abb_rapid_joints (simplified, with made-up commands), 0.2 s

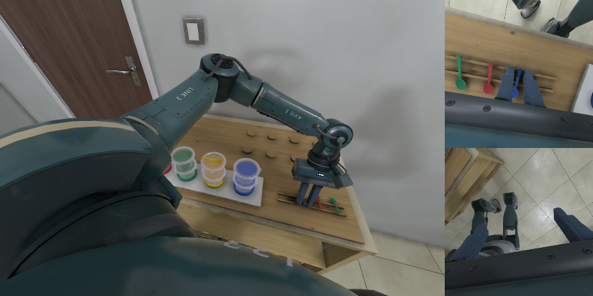R joints 155 64 -113 121 -47 107 -122, 281 -265 337, 0 0 -100, 0 -100 0, 110. L joints 97 23 -113 89 -64 70 88, 425 53 36, -28 -15 -95, -50 87 1, 16. Torso joints 353. Base. Head 45 43. Camera 88 59 466, 52 52 -68, 71 -71 0
T_ROB_R: MoveAbsJ [155.5,63.8,-113.0,121.4,-47.2,107.0,-121.5], v10, fine, tool0;
T_ROB_R: g_MoveTo 110.0;
T_ROB_L: MoveAbsJ [96.6,22.5,-112.7,89.3,-63.8,70.2,87.6], v10, fine, tool0;
T_ROB_L: g_MoveTo 16.4;
Set_torso [352.7];
Set_base [0.0,0.0,0.0];
Set_head [45.0,43.1];

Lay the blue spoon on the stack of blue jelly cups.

T_ROB_L: MoveAbsJ [96.6,22.9,-112.7,89.8,-64.0,69.7,87.6], v10, fine, tool0;
T_ROB_L: g_MoveTo 13.4;
Set_base [-0.1,0.1,0.0];
